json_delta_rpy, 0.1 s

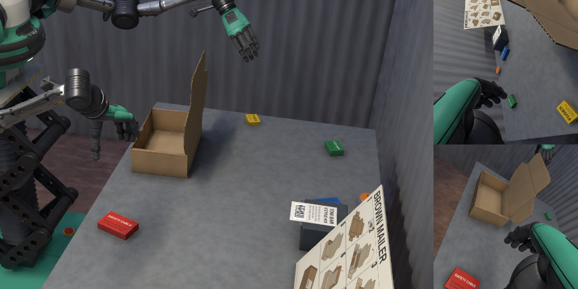R 479 -369 1029, 0 1 -100, 31 95 1, 85, tips 15 -3 125, 21 96 126, 4 96 125, -13 97 122, -28 98 106. L 701 283 1029, 47 17 -87, -34 94 1, 85, tips 14 4 124, 21 -96 125, 4 -97 126, -13 -97 122, -28 -98 106. Base. Camera 899 -1416 1727, -14 84 -53, 98 19 4

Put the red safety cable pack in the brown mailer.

{"right": {"position": {"x": 0.2, "y": -0.3, "z": -7.3}, "grip": 0.89}, "left": {"position": {"x": 0.2, "y": -1.0, "z": -6.8}}}
